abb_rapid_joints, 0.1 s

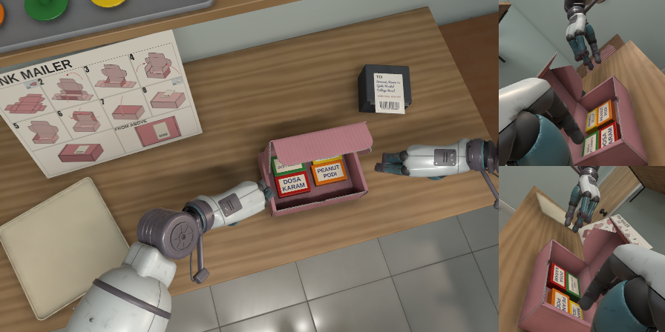R joints 106 61 -74 105 106 -44 -40, 758 -181 134, 25 21 -94, 30 91 28, 25, tips 21 27 153, 22 89 155, 9 54 93. L joints 126 56 -101 97 133 -39 -64, 783 154 138, 22 -26 -94, -15 94 -30, 25, tips 22 -27 153, 22 -90 155, 8 -54 93. Torso joints 383. Camera 619 225 1007, 26 -10 -96, -29 -96 2
T_ROB_R: MoveAbsJ [105.9,60.8,-74.2,104.6,106.4,-43.9,-40.4], vmax, fine, tool0;
T_ROB_R: g_MoveTo 24.6;
T_ROB_R: Set_thumb [21.4,26.6,153.0];
T_ROB_R: Set_index [22.5,89.3,154.5];
T_ROB_R: Set_middle [8.5,54.0,92.6];
T_ROB_L: MoveAbsJ [126.1,55.5,-100.6,96.8,132.6,-39.3,-63.5], vmax, fine, tool0;
T_ROB_L: g_MoveTo 24.6;
T_ROB_L: Set_thumb [21.7,-26.8,153.0];
T_ROB_L: Set_index [22.0,-89.7,154.7];
T_ROB_L: Set_middle [8.4,-54.0,92.8];
Set_torso [383.0];

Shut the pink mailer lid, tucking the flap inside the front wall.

T_ROB_R: MoveAbsJ [103.5,61.5,-71.5,100.7,113.7,-41.3,-35.9], vmax, fine, tool0;
T_ROB_R: g_MoveTo 25.1;
T_ROB_R: Set_thumb [21.5,26.1,153.0];
T_ROB_R: Set_index [22.4,89.1,154.5];
T_ROB_R: Set_middle [8.5,54.1,92.8];
T_ROB_L: MoveAbsJ [122.8,55.8,-97.0,91.7,140.8,-40.0,-59.8], vmax, fine, tool0;
T_ROB_L: g_MoveTo 25.0;
T_ROB_L: Set_thumb [21.6,-26.9,153.0];
T_ROB_L: Set_index [22.4,-89.1,154.8];
T_ROB_L: Set_middle [8.4,-54.2,93.1];
